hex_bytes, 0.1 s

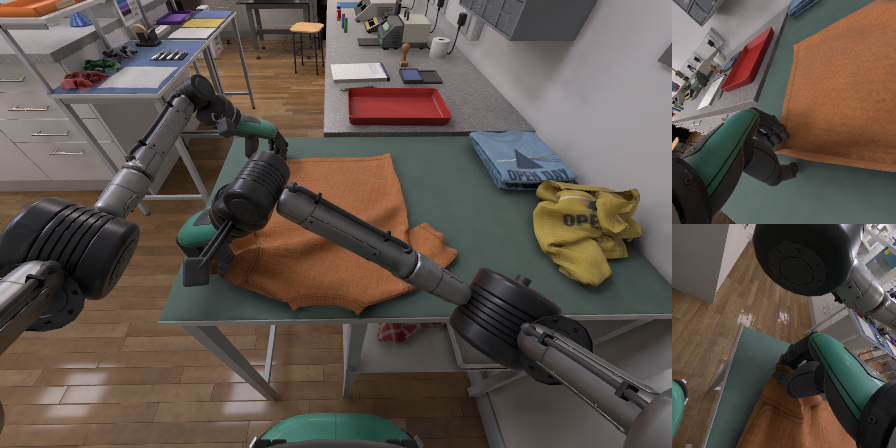R -193 388 240, -3 100 1, -96 -3 29, 0, tips 17 44 122, 21 59 126, 3 55 125, -12 52 122, -28 53 109. L -164 412 554, 3 100 2, -82 3 -57, 39, tips 15 -19 124, 21 -73 125, 4 -74 125, -12 -72 121, -28 -74 109. Base. Head 0 44. Camera 1327, 0 76 65, 100 0 0

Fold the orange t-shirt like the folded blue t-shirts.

800800800800800800FEB800800800800800800800800800800800800800800800800800800800800800C688007C67F38008237F480081A800800800800800800800800800800800800
